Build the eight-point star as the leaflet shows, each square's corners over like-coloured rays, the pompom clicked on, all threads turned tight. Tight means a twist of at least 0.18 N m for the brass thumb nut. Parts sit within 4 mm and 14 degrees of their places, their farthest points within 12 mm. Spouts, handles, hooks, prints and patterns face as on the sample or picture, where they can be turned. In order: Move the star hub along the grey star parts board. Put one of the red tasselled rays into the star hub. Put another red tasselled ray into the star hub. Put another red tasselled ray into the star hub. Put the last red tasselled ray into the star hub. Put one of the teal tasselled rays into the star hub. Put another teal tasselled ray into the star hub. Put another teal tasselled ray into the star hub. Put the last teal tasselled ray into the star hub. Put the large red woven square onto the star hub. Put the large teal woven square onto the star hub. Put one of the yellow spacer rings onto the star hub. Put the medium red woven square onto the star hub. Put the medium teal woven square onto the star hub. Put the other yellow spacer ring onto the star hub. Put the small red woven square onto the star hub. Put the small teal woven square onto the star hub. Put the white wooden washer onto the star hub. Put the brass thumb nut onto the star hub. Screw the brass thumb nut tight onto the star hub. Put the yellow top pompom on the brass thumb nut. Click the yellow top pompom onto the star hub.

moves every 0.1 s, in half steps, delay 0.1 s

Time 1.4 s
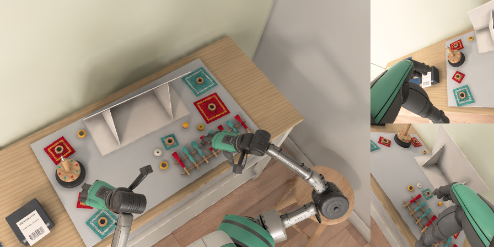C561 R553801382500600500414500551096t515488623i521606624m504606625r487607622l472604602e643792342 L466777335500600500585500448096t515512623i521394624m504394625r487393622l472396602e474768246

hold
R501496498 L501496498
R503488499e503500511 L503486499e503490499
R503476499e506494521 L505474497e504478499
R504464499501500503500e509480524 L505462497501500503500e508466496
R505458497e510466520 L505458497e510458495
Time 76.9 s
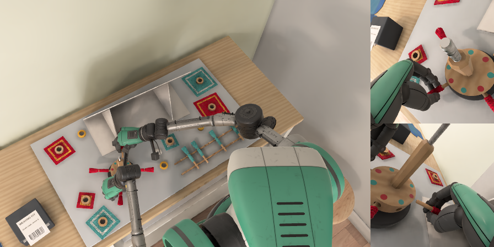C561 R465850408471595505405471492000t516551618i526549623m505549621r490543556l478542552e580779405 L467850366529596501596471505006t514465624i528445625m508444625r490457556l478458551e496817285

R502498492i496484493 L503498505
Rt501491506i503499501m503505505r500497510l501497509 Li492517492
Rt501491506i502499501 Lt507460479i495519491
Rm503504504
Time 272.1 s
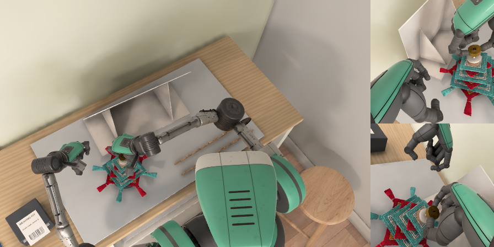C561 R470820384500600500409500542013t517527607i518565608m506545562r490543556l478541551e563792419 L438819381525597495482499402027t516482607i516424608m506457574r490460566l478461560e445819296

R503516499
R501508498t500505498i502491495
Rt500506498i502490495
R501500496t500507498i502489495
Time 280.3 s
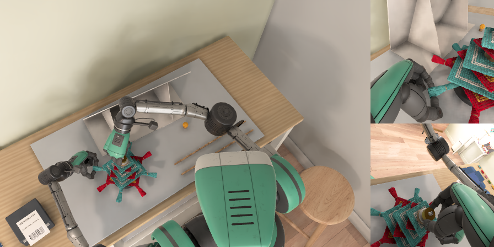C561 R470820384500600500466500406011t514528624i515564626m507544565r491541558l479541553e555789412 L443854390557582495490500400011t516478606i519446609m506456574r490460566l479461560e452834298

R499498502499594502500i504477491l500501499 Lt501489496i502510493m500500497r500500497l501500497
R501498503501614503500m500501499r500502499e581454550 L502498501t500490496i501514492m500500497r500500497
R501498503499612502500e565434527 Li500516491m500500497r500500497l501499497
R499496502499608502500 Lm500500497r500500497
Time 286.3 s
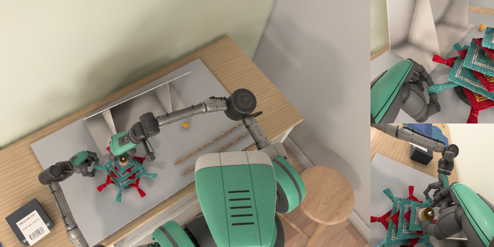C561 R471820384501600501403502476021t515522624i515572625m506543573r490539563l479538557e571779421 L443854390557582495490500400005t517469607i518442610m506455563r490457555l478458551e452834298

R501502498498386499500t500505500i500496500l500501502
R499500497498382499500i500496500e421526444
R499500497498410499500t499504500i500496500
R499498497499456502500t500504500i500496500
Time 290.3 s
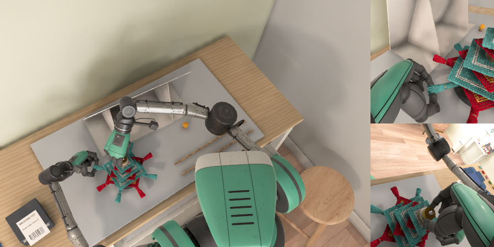C561 R470820384500600500466500406011t515528624i516566625m506543572r490540564l479539558e556789412 L443854390557582495491500400006t516470608i518443609m506455563r490457555l478458551e452834298

R501498503501594503500t501511497m500500497r500500497l500500498
R503496503501612504500i501490498m500500497r500500497l500500498e583448549
R502496501499608504500t501514497i501487497m500500497l500500498e566420523
R501496498499604502500t501515496i502484496m500500497r500500497l500501498
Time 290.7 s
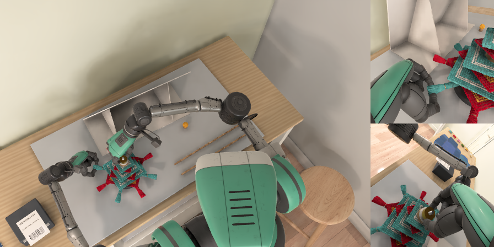C561 R471820384500600501418501443011t515529624i515566625m507543568r491540561l479540555e567783420 L443854390557582495491500400006t516470608i519443609m506455563r490457555l478458551e452834298

R501496498501602503500t502518495i503482495m500500497l500501498
R501494498501602503500t502519494i503482494m500500497r499501497l500501498
R501494496499604504500t503522493i503480493l500501498e490414445
R501494496499608502500i503479492m500501498l500501498
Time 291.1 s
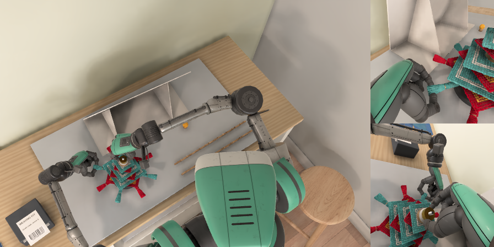C561 R471821384501600500401501510011t514528624i516565625m507543565r490541558l479541553e573765417 L443854390557582494490500400006t516470608i519443609m506455563r490457555l478458551e452834298

R502492494499614502500r500501499
R500492494501618503500t503519494i502482494e434490435
R499494496501586503500t501508498i500492498e441520462
R499494496500542500500t500499500i500501500m500499501r500499501l500500501e467528492
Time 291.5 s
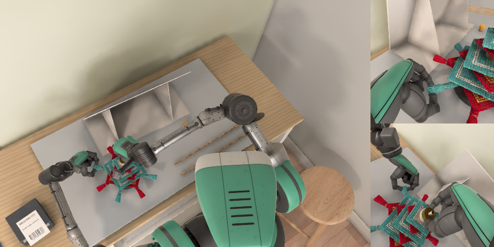C561 R471821384500600500436499577011t514529624i515565625m507544563r490542557l478542551e565755403 L443854390557582494490500400006t515470608i519443609m506455563r490457555l478458551e452834298

hold
R501496498501498498500t501499500i500502500
R500500500501460498500t501498500i500502500e520520536
R499502502499414497500t501496500i500504500
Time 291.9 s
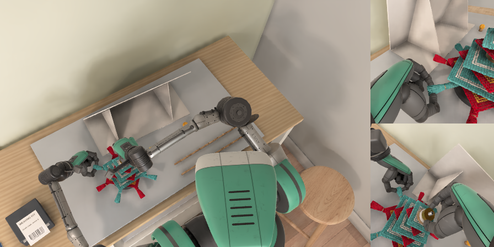C561 R471820383500600501441499581014t514526624i516568626m507543564r490541558l478542552e561759402 L443854390557582495490500400006t515470608i519443609m506455563r490457555l478458551e452834298

R503502505499388497500m500500505r500500502l500500501 L502500501
R503500505500384500500m500500506r500499506l501498505e552554569
R501500503500388500500m500500506l500499503
R498500499498392499500i499500500m500500505l500499502 Li503517489
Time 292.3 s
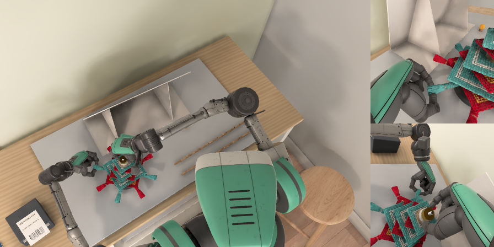C561 R471820384500600501402500519019t515523624i516571626m507543569r490540561l478540555e570767416 L443854390557582495491500400006t515470608i519443609m506455563r490457555l478458551e452834298

R498502499498394499500r500500502l500500502
R499502502498392499500m499501503r500500502
R499502502498390499500t500502500i500496500r500501502l501499503
R501502498499384497500t500505500i500493500
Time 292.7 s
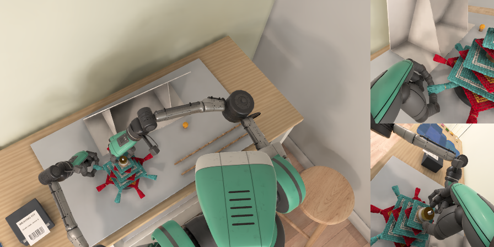C561 R471820384500600500415500447020t515523624i515571626m506543574r490540565l478540558e570782422 L443854390557582495491500400006t515470608i519443609m506455563r490457555l478458551e452834298

R501500498498384499500r500500501e417526443
R501500496498420499500t500504500i500498499
R501498498499464502500t500504500i500499499
Rt501503499i501494499 Lt501494495
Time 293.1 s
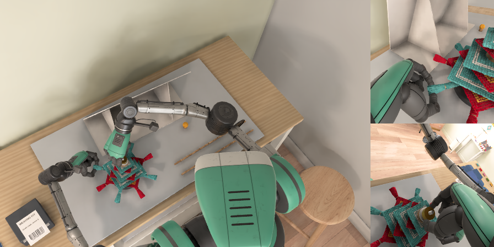C561 R470820384500600499464500407014t515527625i515567626m506544574r490540566l479539559e557790413 L443854390557582495491500400006t516470608i519443609m506455563r490457555l478458551e452834298

Rt501510497i502486497m500500498r500501498l500500499
Rt502517495i503479494m500500497r500500497l500500497
Rt502521493i504476492m500500497r500500497l501500497
R502498501503524499500t502522493i504476492m500500497r500500497
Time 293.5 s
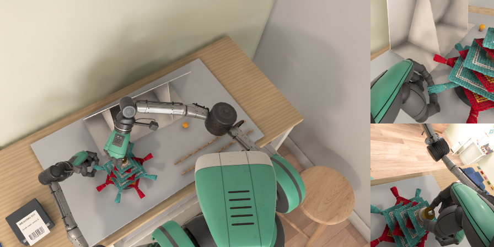C561 R470820384500600499466499406011t515528624i515565625m506544572r490540564l479539557e556790412 L443854389557582495491500400006t516470608i519443609m506455563r490457555l478458551e452834298

R503498503504568499500m500500497r500500497l501501498e555482545
R505498504504604501500t503522493i503478492m500500497r500500497l500500498
R506496502501616503500t504522493m500500497r500500497l500500498e577436541
R504496499501612503500m500500497r500500497l500500498
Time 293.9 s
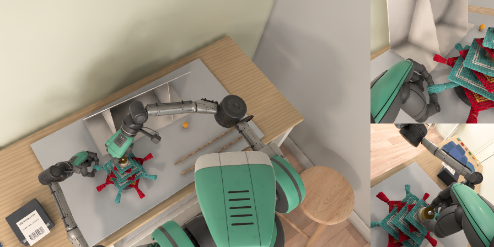C561 R470820384501600501425502434010t513529624i516564626m506544568r490540560l479539555e564787419 L443854389557582495491500400006t516470608i519443609m506455563r490457555l478458551e452834298

R505496497501608504500e537406495
R506496495501606504500m500500497r500501498l500501498
R504494495501608504500e495410455
R502494492501612504500
